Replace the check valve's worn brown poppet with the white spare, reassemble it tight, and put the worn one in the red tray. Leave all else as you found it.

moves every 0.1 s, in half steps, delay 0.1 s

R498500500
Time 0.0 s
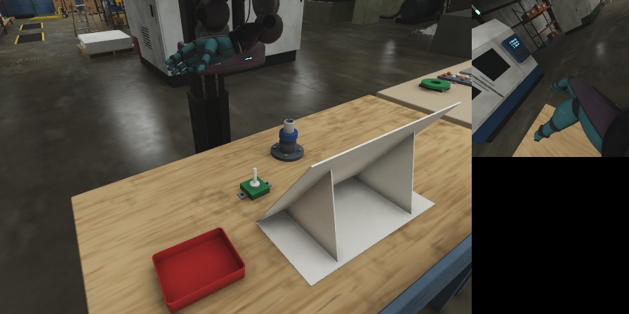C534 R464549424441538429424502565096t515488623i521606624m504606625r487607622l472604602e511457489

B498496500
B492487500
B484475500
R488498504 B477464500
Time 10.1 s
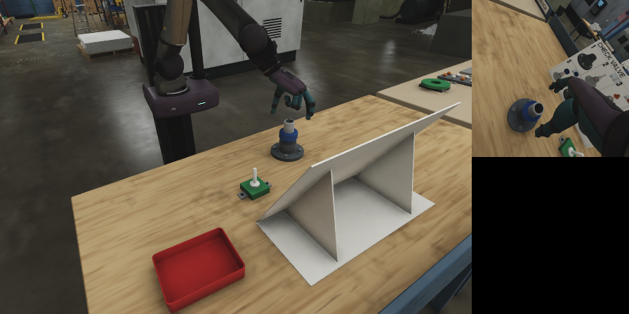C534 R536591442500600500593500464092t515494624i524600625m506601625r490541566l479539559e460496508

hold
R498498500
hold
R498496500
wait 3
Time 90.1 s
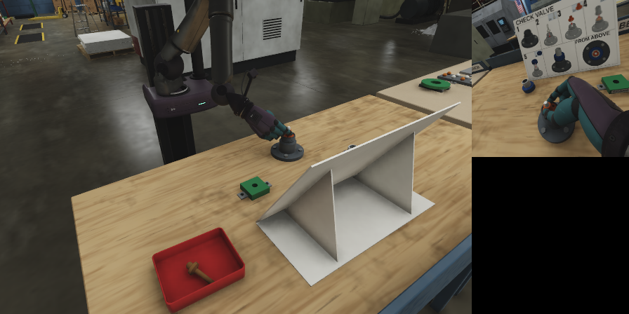C534 R535608444577559524530500405004t515533624i516560625m507545563r490542556l478542551e484510510

hold
Rt500507498i501492497r500501500
Rt500502499i500497499
Rt500499500i500501500r500499500
Rt500497500i499503500r500499500
R498498502t500496500i500505500
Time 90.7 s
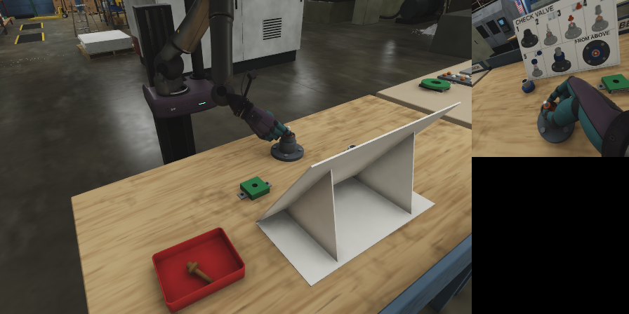C534 R535608444577559524530500405007t515531624i516561625m507545563r490542556l478542551e484510510

hold
Ri500504500m500499503r500499502l500499502
Rm500499504l500499503
R496496501t500497500i500504500m500499505l501499503
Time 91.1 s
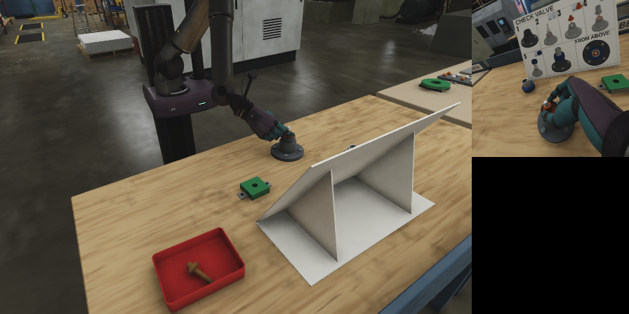C534 R535608444577559524530500405012t515528624i515566625m507544564r490541557l478541552e484510510

R489478496t500496500m500500506r500501504l501499504
R490458487t500493500i500506500r500500504l501499504
R518444473t500491500i499508500m499500505l500499504
R559444460500500502500r500500502l501499503
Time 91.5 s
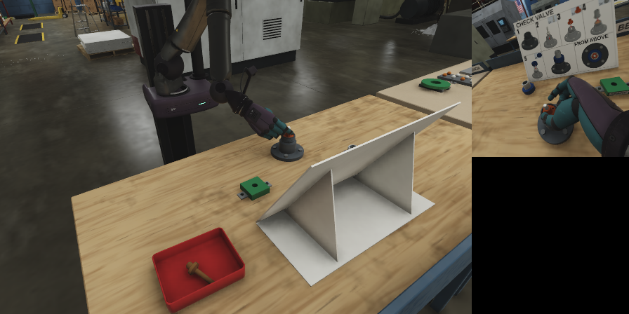C534 R534604442577559524530500405020t515523624i515571625m507544571r490541561l479540557e482508510

R593458449i500504500m500500503r500500502l500500502
R611476446498500502500r500500502e535530488
R613504446498500502500m500500501r500500502l500500501e553552477
R609530448498500502500r500500502
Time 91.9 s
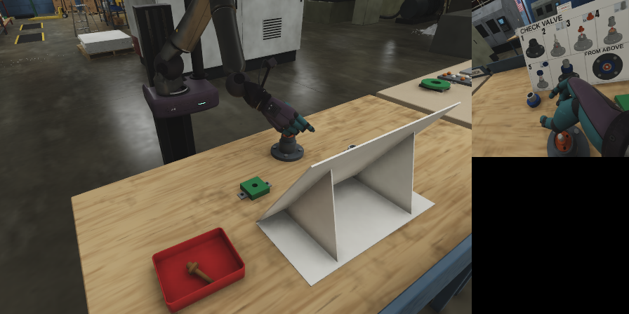C534 R549598434576560524530500405028t515517624i515576625m507544574r490541564l478539559e482508510

R594554457498500502500
R575568464
R555564475
R536550482500500500500
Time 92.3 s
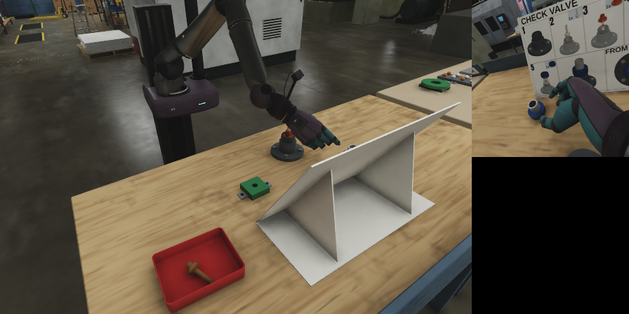C534 R565607426575562524531500405028t515517624i515577625m506543574r490541565l478539560e492520504

R519528491
hold
hold
hold
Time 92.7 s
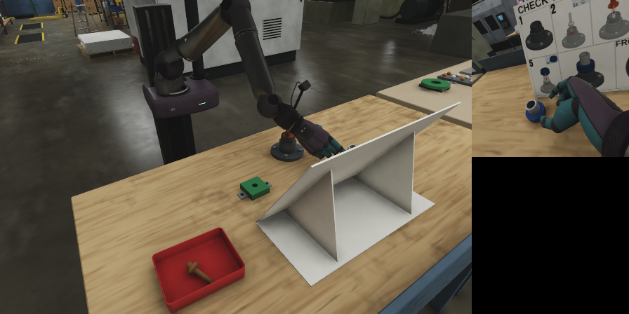C534 R569612425575562524531500405028t515517624i515577625m506543574r490541565l478539560e496526501

R513504504
R530512509
R545518513
R549520515
R545518513
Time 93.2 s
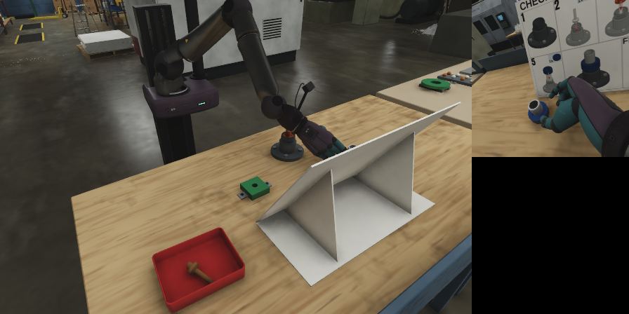C534 R573614426575562524531500405028t515517624i515577625m506543574r490541565l478539560e498529501

R536514512
R530510509t500504500i500496500m500500499
R524506508t500503500i500497500m500501500
R515504506t500504500i500496500m500500499
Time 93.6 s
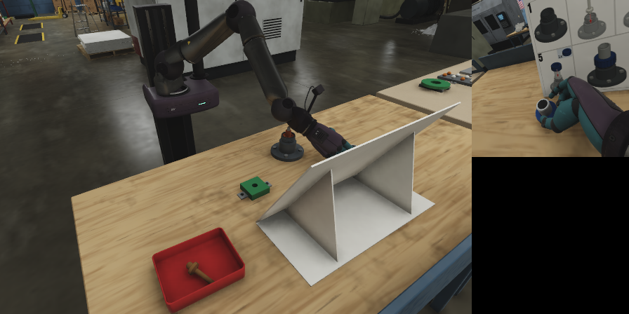C534 R581617428575562524531500405027t515517624i515576625m506543574r490541565l478539560e500532502

Rt500499500i500501500m500500501
R500498502t500503500i500496500m500499500
Rm500500501
hold
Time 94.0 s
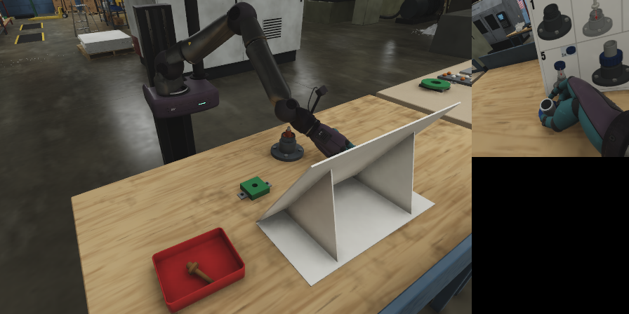C534 R583618428575562524531500405024t515520624i515573625m506543574r490541565l478539560e501533502

Rt500503500i500496500
Rt500503500i500496500
Ri500496500
Rt500499500i500499500
Rt500504500i500495499m500500499l501500499
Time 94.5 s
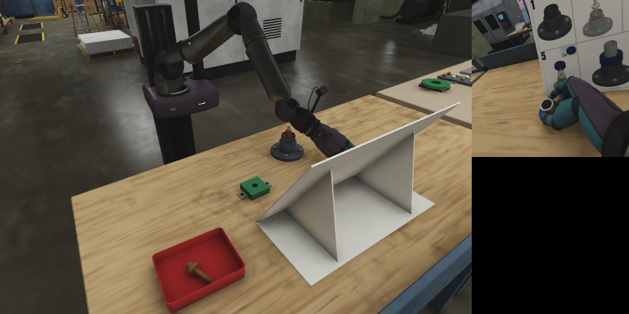C534 R583618428575562524531500405018t515523624i515568626m506543574r490541565l478539560e501533502

Rt501509499i501491498m500500497r500500497l501500497
Rt501511498i501490497
Rm500500497r500500497
Rt500512497i501489497m500500497r500500497l501500497
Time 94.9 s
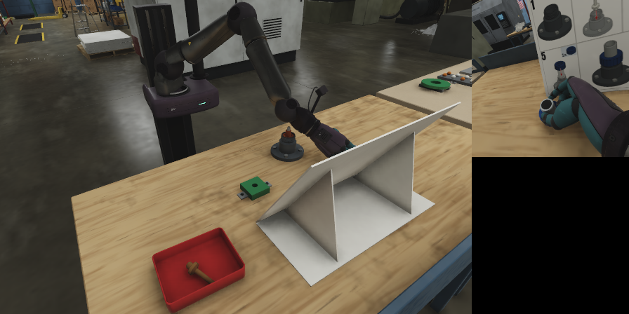C534 R583618428575562524531500405016t515524624i515567625m506544572r490541563l479539557e501533502

Rm500500497
Rm500500497r500500497
Rt501511498m500500497r500501497l500500498
hold
R498492500m500500497r500501497l500501498
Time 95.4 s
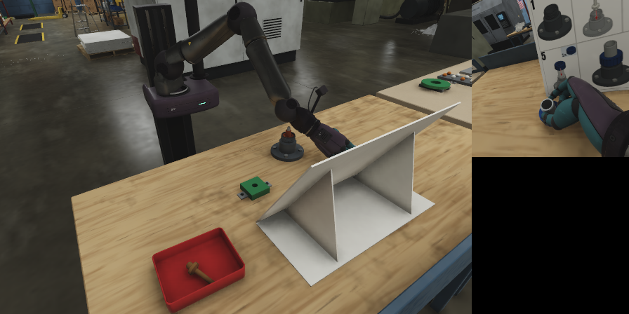C534 R583618428575562524531500405015t515525624i515567625m506544568r490541559l479539554e501533502

R496484501
R496470501
R496458501m500501498r499501499l500501499
R492438503
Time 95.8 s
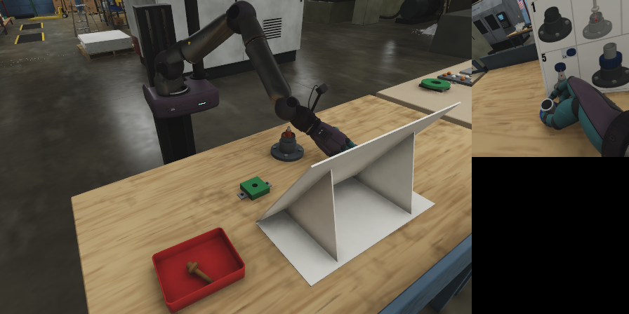C534 R583616428575562524531500405016t515525624i515567625m506544565r490542557l479540552e500532502

R485412506e468444515
R463402512
R432410521r500501499l500501500
R406430531
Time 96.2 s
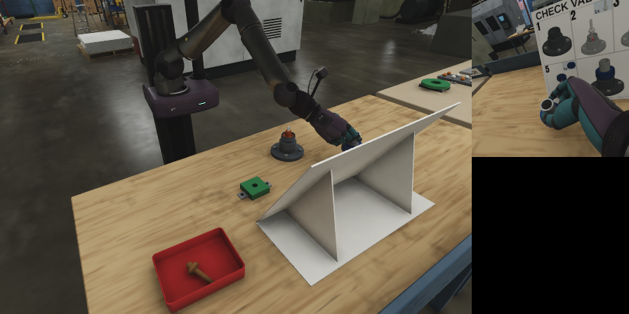C534 R581603429575562524531500405016t515525624i515567625m506545563r490542556l478541551e495523505

R387448538500500500500
R379460539
R375468540
R375470540500500500500
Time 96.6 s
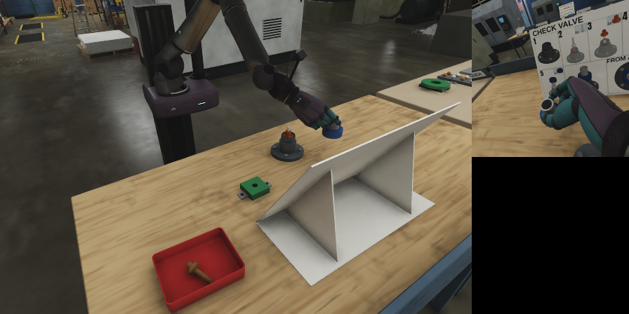C534 R564593434575562524530500405016t515525624i515567625m506545563r490543556l478542551e484510511

R377470540
R388482536
R406502531
R433524523
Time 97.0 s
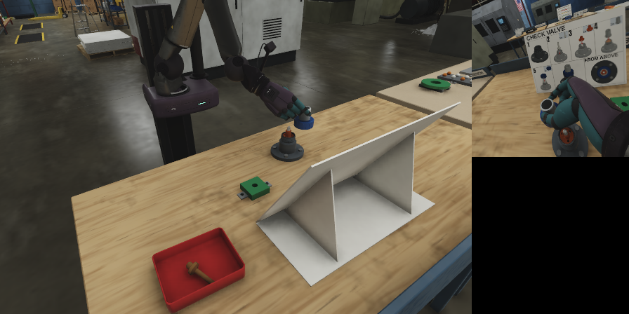C534 R543589441575562523530500404016t515525624i515567625m506545563r490543556l478542551e471500515

R461536512
R481532507
R490520502
hold
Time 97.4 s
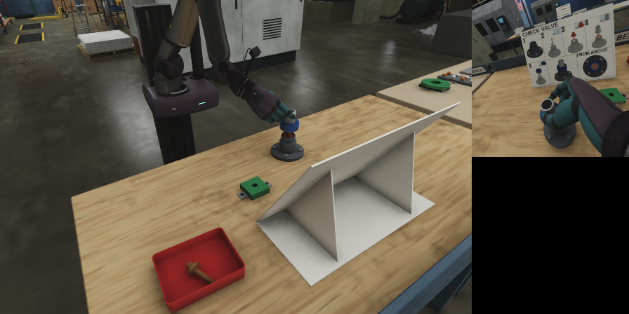C534 R535593443575562523530500405016t515525624i515567625m506545563r490543556l478542551e471500515

R496500501
hold
hold
R500508500
R502518498
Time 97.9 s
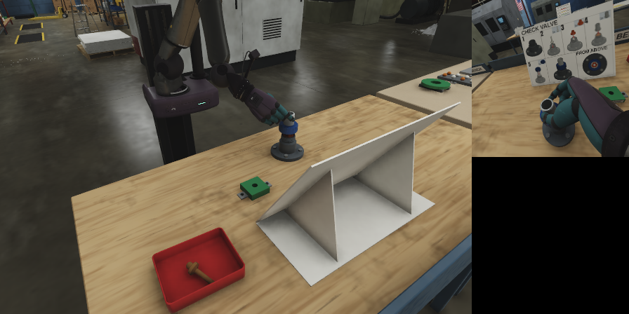C534 R535595444575562523530500405016t515525624i515567625m506545563r490543556l478542551e472500515

R502522498e528518498
R500520500t500512497
R498516502
R498514500
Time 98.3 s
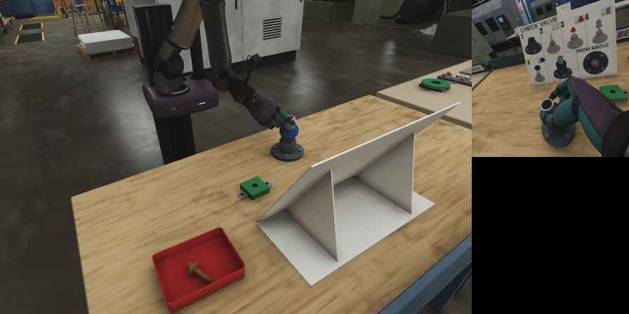C534 R535598443575562524530500405016t515525624i515567625m506545563r490543556l478542551e475503514

R498512500
R498512500
R496508501
R496504501
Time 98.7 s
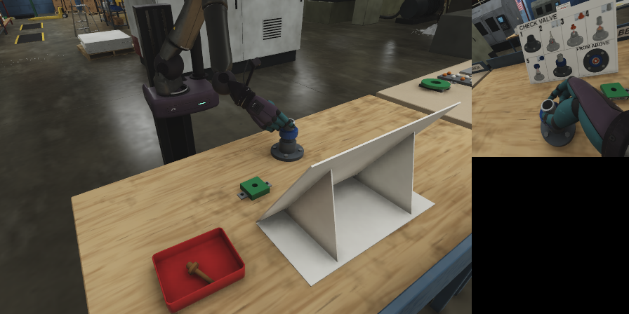C534 R535601443575562524530500405016t514525624i515567625m506545563r490543556l478542551e478504513

hold
hold
hold
Rt501506499i501495499
Rt500501500i500501500
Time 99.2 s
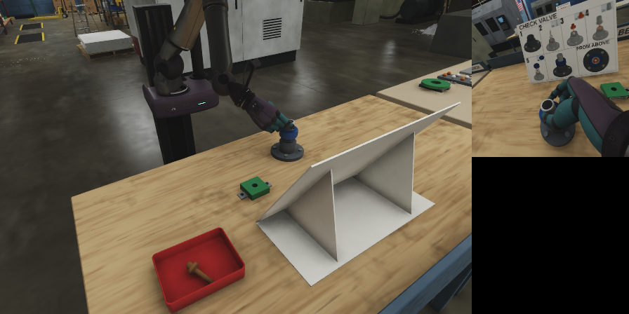C534 R535601443575562523530500405016t514525624i515566625m506545563r490543556l478542551e478505513

Rt500498500i500502500
Rt500496500i500504500
Ri500504500
hold
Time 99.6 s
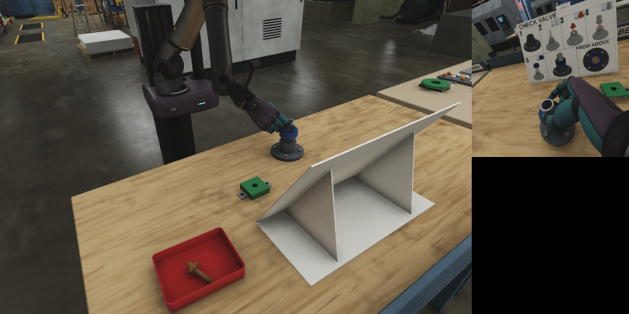C534 R535601443575562523530500405020t514522624i515569625m506545563r490543556l478542551e478505513

Rm500499502r500499502l500499501
Ri500501500m500499506r500498504l501498503
R492488499t501489500i500512500r500497505l501498505
R483470497t501483500i500518500m500500506r500499506
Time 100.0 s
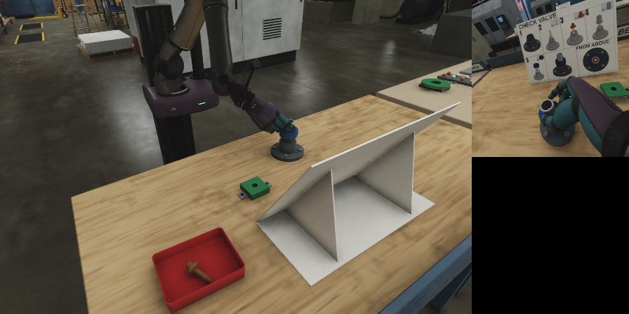C534 R535601443575562524530500405023t514520624i515572625m506543567r490541559l478540553e478505513

R479460497499500506500t501490500i500510500m500500506
R486460498495500517500t500485500i500515500r500500504l500500502
R496470503490500528500t500486500i500514500r500500502
R503478504488500536500r500500502l500500502
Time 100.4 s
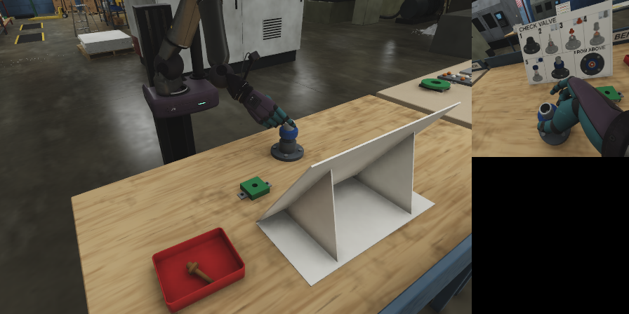C534 R533596443571566523530500405051t515502625i515592626m506543574r490540564l478539557e473501515

R505484505488500540500
R505486503486500543500i500501500r500500501l500500502
R507486503486500543500l501500501e487492532
R509486503484500541500e518506552
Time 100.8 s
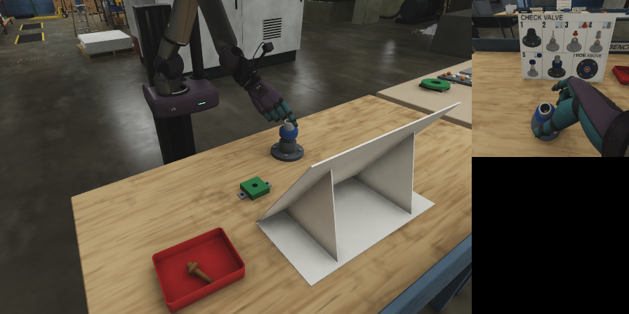C534 R533594443554583518530501405065t515493625i515601625m506543574r490541566l478539559e466496520

R509486503484500541500e550524571
R509488505484500541500e572540586
R509490505486502543500e581556590
R509490505486502543500e582566586
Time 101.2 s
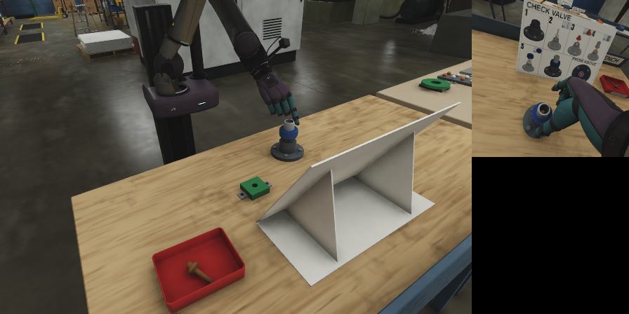C534 R535593443532594510531500405065t515493625i515601625m506543574r490541566l479539559e472499530

R507490505486502541500
R507490505488500538500
R505492505489500532500
R505494505492500524500
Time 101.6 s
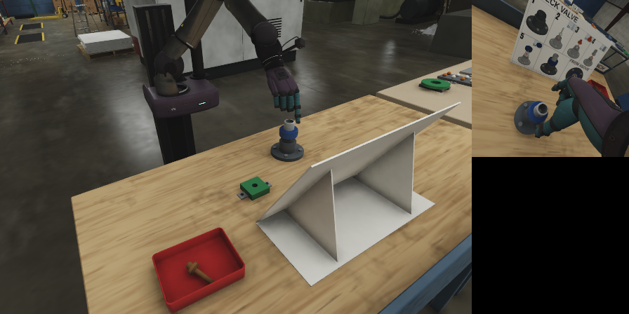C534 R535592444509600503530500405065t515493625i515601625m506543574r490541566l479539559e484510543

R503498504494500515500
R500498502
hold
hold
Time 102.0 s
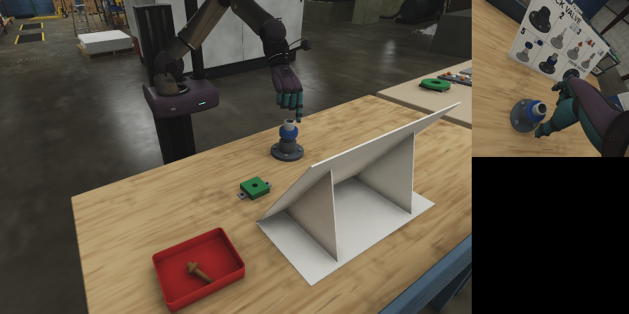C534 R536591444500600499530499405065t515493625i515601625m506543574r490541566l479539559e489516547

hold
Rm500500501
Rt500498500i502502500m499501512
Rt500497499i506503499m498510532
Rt500496499i507504499m499539547
Rt500497499i506505499m501559538
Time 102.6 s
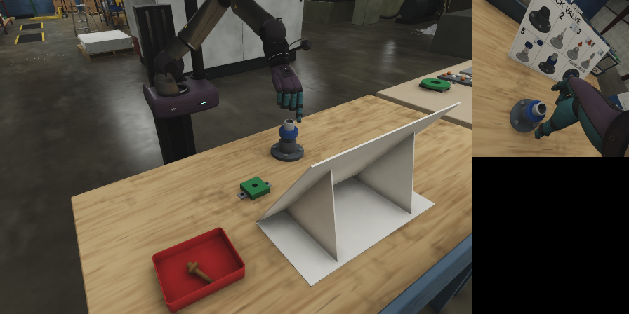C534 R536591444500600499530499405067t515491624i517601625m506544588r490541566l479539559e489516547

Rm502545518
Rm502526502
Rm500511499
hold
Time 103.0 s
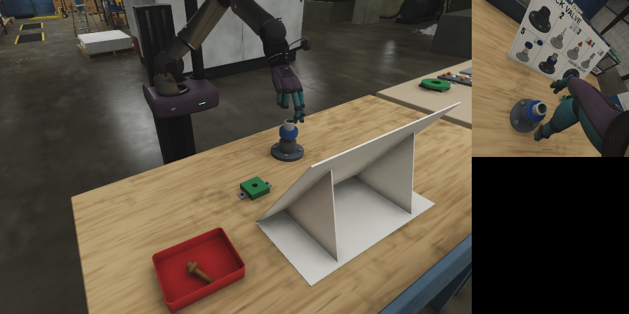C534 R536591444500600500530499405096t515488623i523606624m506599626r490541566l479539559e489516547

Rm500504500
R498500500t500508501i500494501m500495500
R498510500500494500500t500509501i500486501m500488500
R498524500500484500500t500508501i500491501m500488500
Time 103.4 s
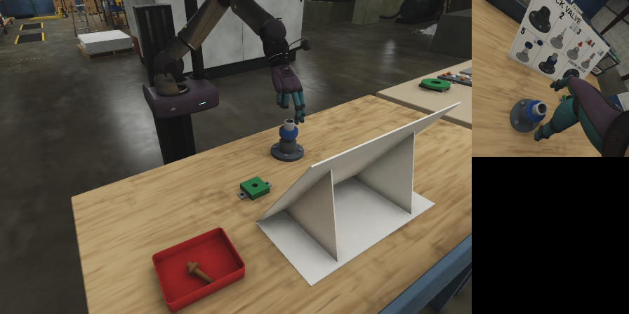C534 R536591444500600500530499405096t515490623i523604625m506605625r490541566l479539559e489516547

R496540501500472500500t500506500i500495500m500495500
R496552501500464500500t500503500
R496556501500462500500t500507501i500496500m500498500r500500499l500500499
R496556501500466500500t500506500i500496500m500495500r500499500l500500501
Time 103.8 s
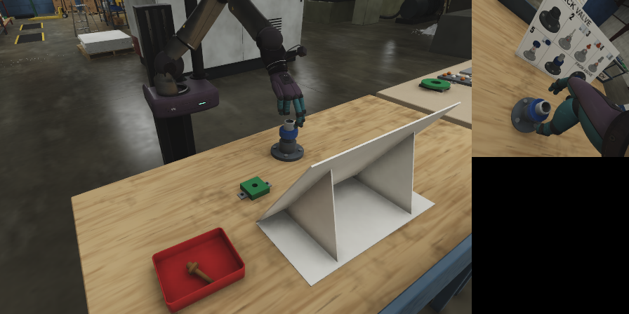C534 R536597444500600500543500409080t515500624i523594626m506595625r490541566l479539559e486511541

R498546502500472500500i501496500l500500501
R498536502500474500500i500496500m500495500r500500501e481480442
R498522502500460500500i500499500m500499500e457468418
R496512501500440500500t500506500i500497500m500496500r500501499l500500499e430458388
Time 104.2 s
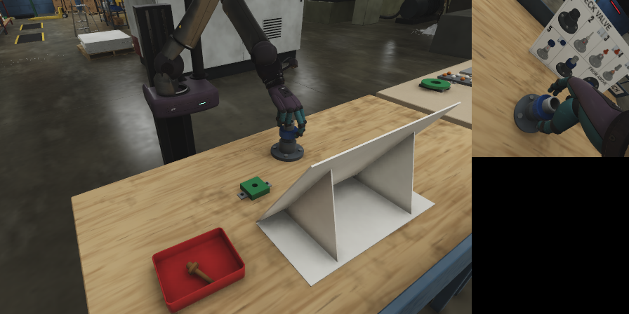C534 R536606444499600500558500419069t515506624i524589625m506590625r490540566l479539560e482506530

R496502501502422500500t500502500i500499500m500499500r500500499e415462372
R496494499500406498500t500507500i500496500m500496500r500500499
R498492500500396498500t500498500i500499500m500499500r500500501l501500500e444496389
R500492500499388496500r500500501l500500501e470514401
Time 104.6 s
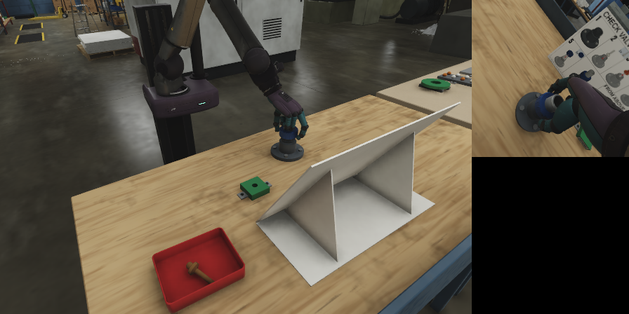C534 R536608444498600500586502448063t515509624i524587625m506587625r490540565l478539559e470500510

R500494502502384498500e494528412
R498498500502382498500t500499500
R496498501502390498500
R494500499502424500500
